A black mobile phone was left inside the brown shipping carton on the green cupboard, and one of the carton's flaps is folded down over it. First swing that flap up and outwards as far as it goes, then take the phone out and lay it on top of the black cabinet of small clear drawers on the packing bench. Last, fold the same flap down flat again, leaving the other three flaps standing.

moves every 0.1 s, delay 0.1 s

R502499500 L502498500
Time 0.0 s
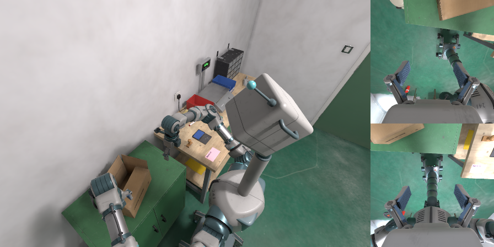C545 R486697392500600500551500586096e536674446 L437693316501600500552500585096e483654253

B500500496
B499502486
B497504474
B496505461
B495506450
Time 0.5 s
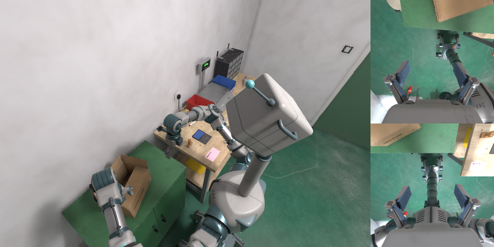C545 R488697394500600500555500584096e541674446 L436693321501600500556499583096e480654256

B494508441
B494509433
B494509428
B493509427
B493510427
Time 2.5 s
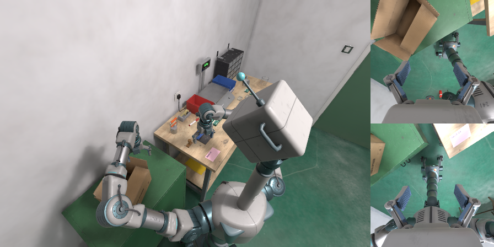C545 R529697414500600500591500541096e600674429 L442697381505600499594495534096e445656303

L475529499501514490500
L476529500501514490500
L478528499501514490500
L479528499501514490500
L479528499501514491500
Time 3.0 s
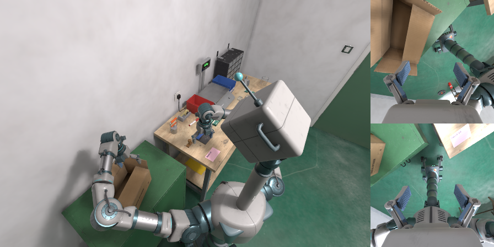C545 R528697414500600500591500541096e600674429 L428714381526596497596474507096e434670305

L478528500501514491500
L478528500501513490500
L478528499501513490500
L479527499501513492500
L489516499501508495500
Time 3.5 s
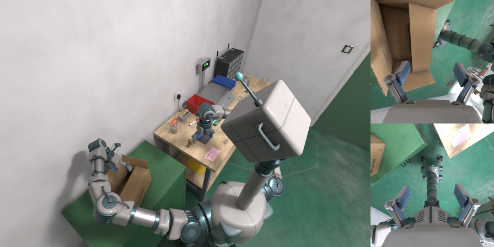C545 R528697415500600500591500541096e601674429 L416729380542590491589457484096e429680313

hold
hold
hold
L502498499
hold
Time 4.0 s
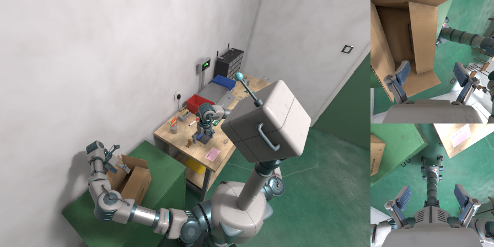C545 R528697414500600500591500541096e601674430 L412733380546588489585453478096e428683317

L501498500
L502497499
L503497499
L503497499
hold
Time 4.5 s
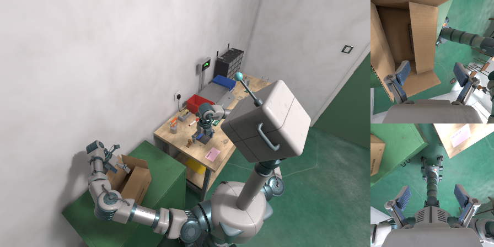C545 R528697415500600500591500541096e601674430 L412733380546588489585453478096e428683317

hold
L503516499499501498500
L504534499498501496500
L504541499499500495500
L504540499499500495500
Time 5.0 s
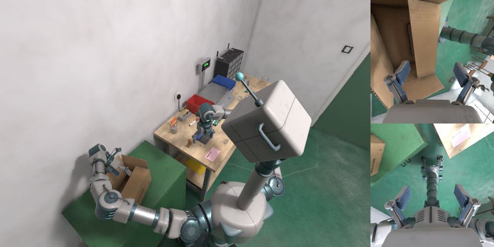C545 R528697415500600500591500541096e601674429 L413743380549586486583449478096e427686318

L505539499499500495500
L506538499499500496500
L512533497
L518526494
L522515492501499500500
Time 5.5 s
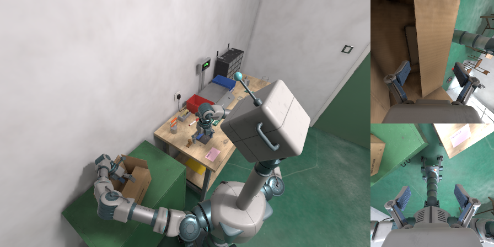C545 R528697415500600500591500541096e601674429 L417765380555582485579443479096e425695321

L522504493
L515490495500500500500
L508478497
L505470499
L506467498
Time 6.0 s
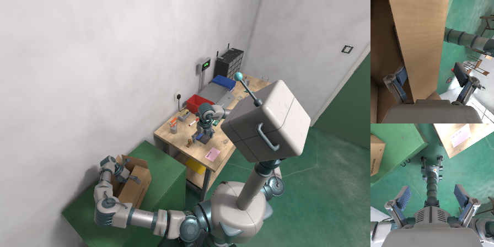C545 R528697415500600500591500541096e601674429 L424762378555582485579443479096e424694315

L511468496500500501500
L518471494500500503500
L524475493501500505500
L527480492502500507500
L530486491503500508500
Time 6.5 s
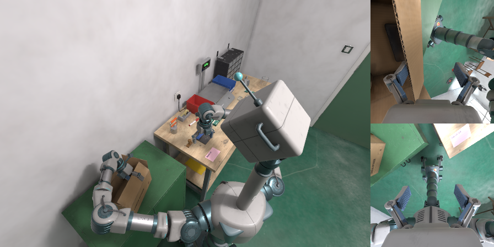C545 R528697415500600500591500541096e601674430 L433747375550586487583448478096e425689307

L532491491503500509500
L532496491502500509500
L532501491502500508500
L531507491502500508500
L529512491502500508500
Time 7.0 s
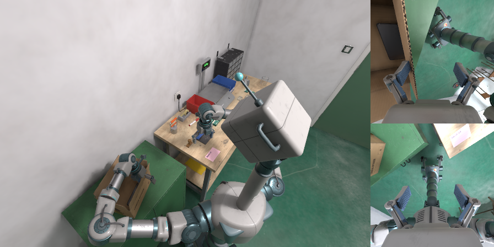C545 R528697415500600500591500541096e601674429 L448745371535593491590464476096e426688297

L527516492503500508500
L524519493503500507500
L517517495502500505500
L510512497501500503500
L505506498
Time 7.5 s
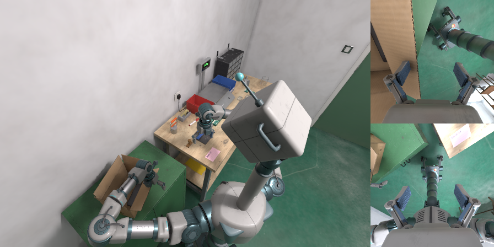C545 R528697415500600500591500541096e600675429 L461755368520598495595479475096e426688296

hold
hold
L496489500500500501500
L489479502500500502500
L476476507501500504500
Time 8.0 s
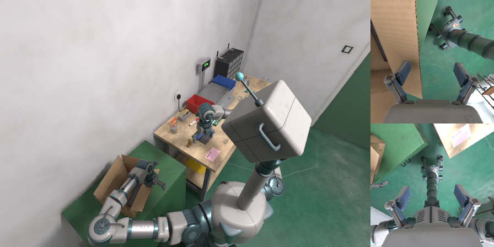C545 R528697415500600500591500541096e600675429 L460754368519598495595480475096e427688296

L464479511502500506500e501497500
L457488512502500507500e500500503
L454499512502500507500e499501506
L453507512501500507500e498502508
L454513510502500507500e498503509
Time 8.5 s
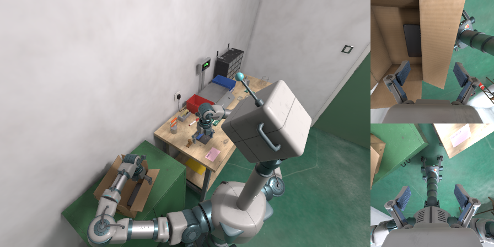C545 R528697415500600500591500541096e600674429 L438748374509600498596491475096e427687295

L458521507502500506500
L462528504501500505500
L465533501501500504500
L469532500501500503500
L481520500
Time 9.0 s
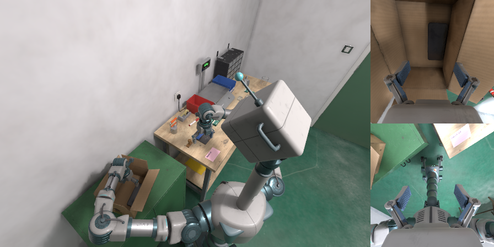C545 R528697415500600500591500541096e600674429 L416763377502600499597498475096e425691299

hold
hold
L502498499
L502502499500500501493
L507517500500501501500
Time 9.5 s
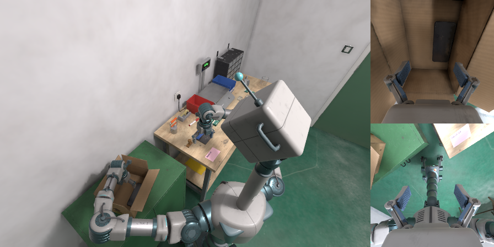C545 R528697414500600500591500541096e601674430 L412767377500600500597499475096e425692300

L511533502500501501491
L510542502
L507543501501500500500
L504543500
L502540499
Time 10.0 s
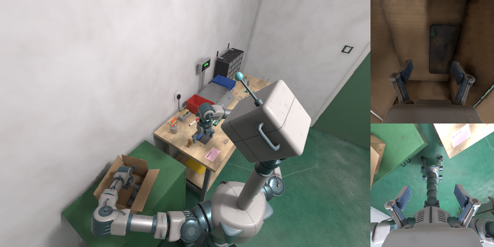C545 R528697415500600500591500541096e601674430 L416787378500600499597500474086e424695307

L501528499e500504517
L501514499e501500513
L501504499
L502500499
hold
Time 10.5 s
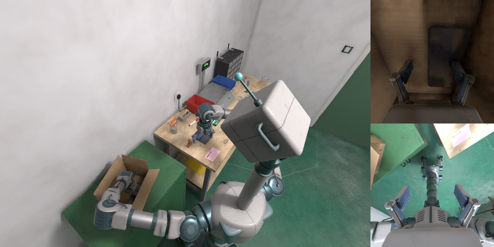C545 R528697415500600500591500541096e601675429 L416799378500600500597500474086e424696313

hold
hold
L501501499
L501504499
L501504499
L500503500
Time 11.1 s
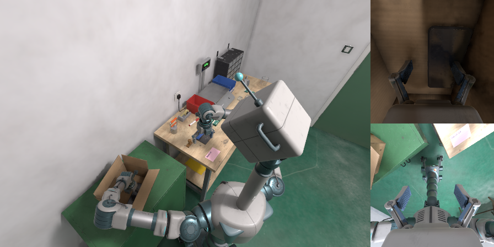C545 R528697414500600500591500541096e601675429 L416799378500600500597500474088e424697314

L494501501
L488500503
L486501504
L486501504
L486501503
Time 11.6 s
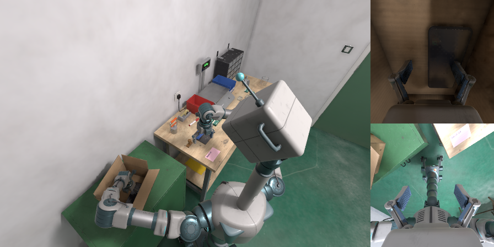C545 R528697415500600500591500541096e600675429 L412799379501600500597499474089e423698315

L487500503
L491500501
hold
L500501499
hold
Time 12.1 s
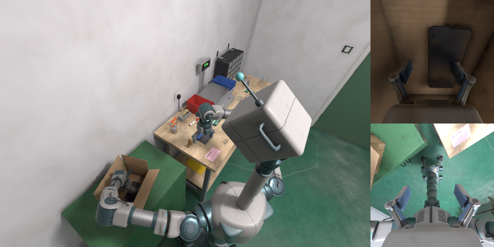C545 R528697415500600500591500541096e600675429 L407799380501600500597499474088e423699317

L500500499501500501508
L501496499
L502493499e502492503
L508493497e503488505
L514496494
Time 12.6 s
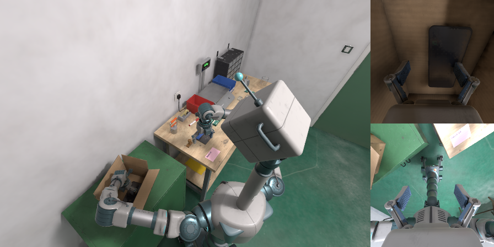C545 R528697415500600500591500541096e600675429 L407799380501600500597500474096e424697316

L517499493
L516500493
L510502496
L504504498
hold
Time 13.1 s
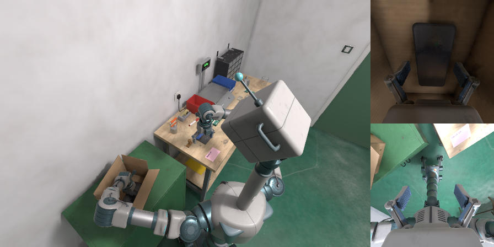C545 R528697414500600500591500541096e601674429 L414799378500600501597500474096e424694315

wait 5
L502498499
hold
hold
hold
L501498499500500500466
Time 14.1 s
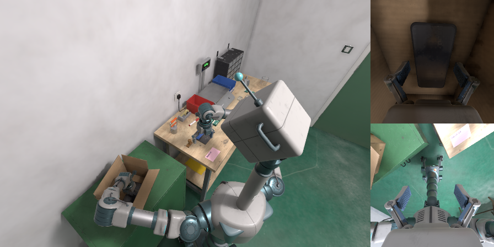C545 R528697415500600500591500541096e601675429 L414800377500600501597500474096e424695315

hold
hold
hold
hold
hold
L502492499
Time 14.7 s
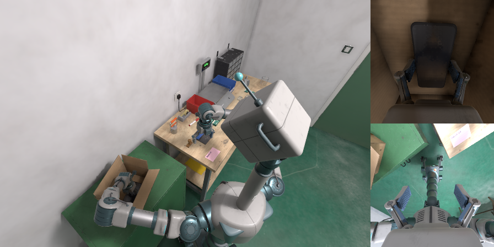C545 R528697415500600500591500541096e601675429 L414800377500600500597500474076e424695315

L502482499
L501468499
L501455499
L502448499
L502446499499500500500
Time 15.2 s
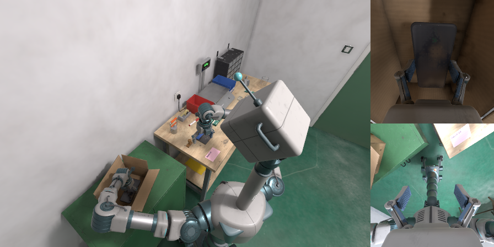C545 R528697415500600500591500541096e601675429 L413785377500600501597500474076e425691309

L502446499
L502446499
L502447499
L502447500
L502446500
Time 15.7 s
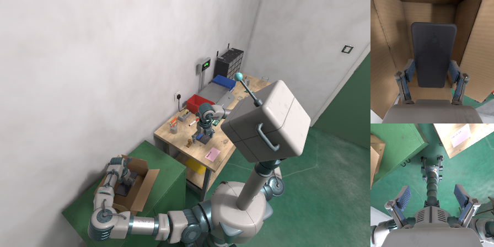C545 R528697415500600500591500541096e601675429 L414757377500600501597500474076e428683301

L502446500
L502446500
L502446499
L502446499
L503446500
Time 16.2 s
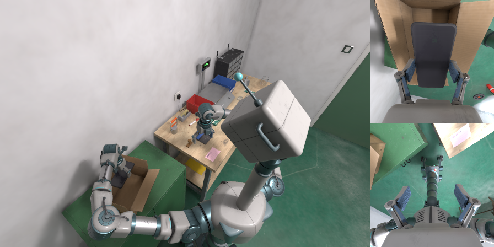C545 R528697415500600500591500541096e601675429 L414728377500600500597500474076e432674299

L503458500
L503480500
hold
L501498499
hold
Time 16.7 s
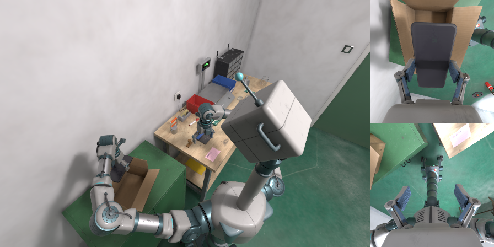C545 R528697415500600500591500541096e601675429 L414715378500600500597500474076e436668301

B500499499
L502498499 B501495499
B503490498
L504497501500500501500 B505484496
B506479495
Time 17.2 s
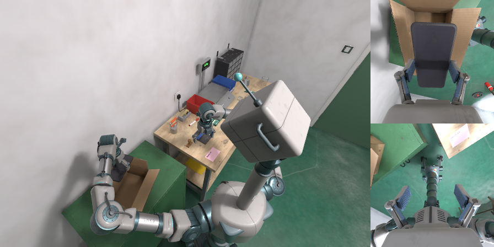C545 R530697416500600500591500540096e603675431 L415715380501600500596500473076e437668302

B508474494
B509469493
B510465492
B512461490
B513457489
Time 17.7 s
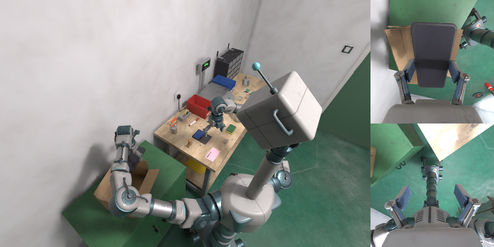C545 R547697429500600500593500538096e619675440 L431715395500600500596500471076e449667316

B514453489
B515449488
B516445486
B517441486
B517439486
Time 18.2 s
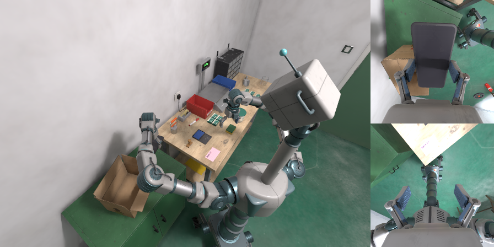C545 R570697446500600500594500534096e646675455 L454715417500600500594500467076e471667339

B518437485
B519434484
B519433483
B519432483
B520431483
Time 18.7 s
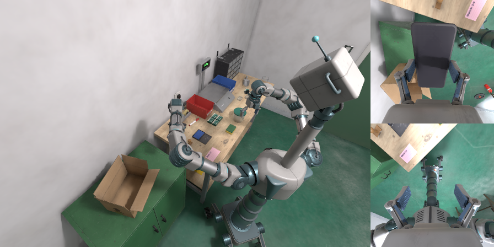C545 R611697471500600500596500528096e682675473 L493715450500600500592500460076e500668368

B520430483
B520430484
B520430484
B520431483
B519433483
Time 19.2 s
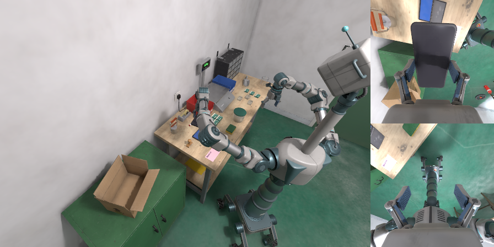C545 R652697492500600500598500521096e722675490 L533715480500600500589500455076e535668397

B519434484
B518436485
B518438485
B517440485
B516443486
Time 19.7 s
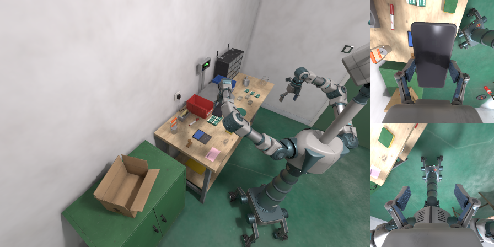C545 R691697510500600500599500515096e761675504 L571715505500600500586500449076e568668422

B515447487
B515451488
B514455489
B512459490
B510463491
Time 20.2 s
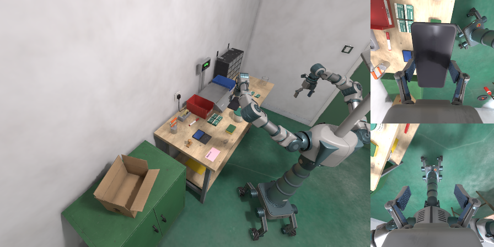C545 R722697522500600500599500511096e793674513 L602715523500600500584500445076e596668441

B509467493
B508472494
B507477494
B506483495
B504488497
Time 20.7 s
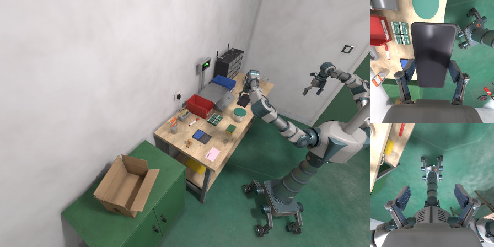C545 R741697528499600500600501508096e812674518 L621715532499600500582501443076e613668451

B502493499
B501498499
B505501496
B511503492
B518505487
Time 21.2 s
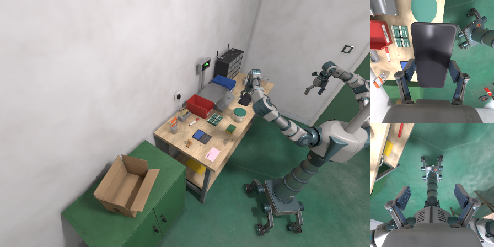C545 R743697530500600500600500507096e816674519 L623714535500600501581501442076e617668455

B525507482
B533509478
B539511473
B545512469
B550513465
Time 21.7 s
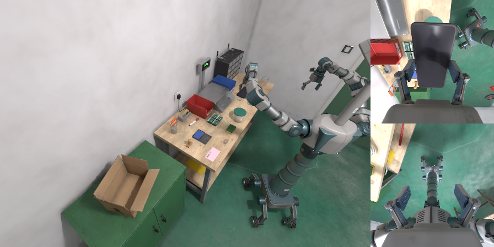C545 R746697548500600500600500498096e817675529 L626715563500600500576500435076e614668480

B554514462
B558515459
B562516456
B565516454
B567516453
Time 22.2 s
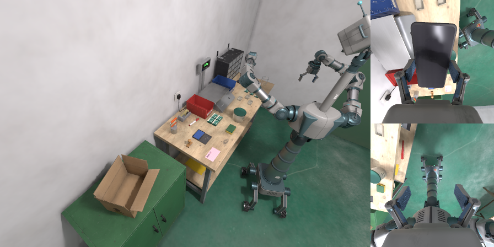C545 R754697578500600500599500483096e822675547 L639715611500600500565500424076e614668530

B568516452
B568517452
B568517452
B567517453
B565516455
